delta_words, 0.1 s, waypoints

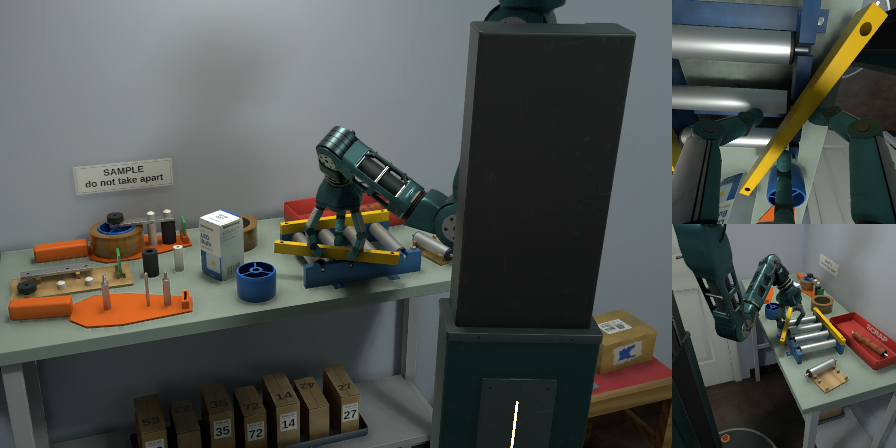R 8 671 1463, -4 100 -1, -13 -2 -99, 59, tips 0 -36 155, 34 19 153, -33 19 153. Base. Camera 743, 0 39 92, 100 -1 0

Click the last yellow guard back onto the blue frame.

R close 25t500533493i495497499m503498500 B500500500
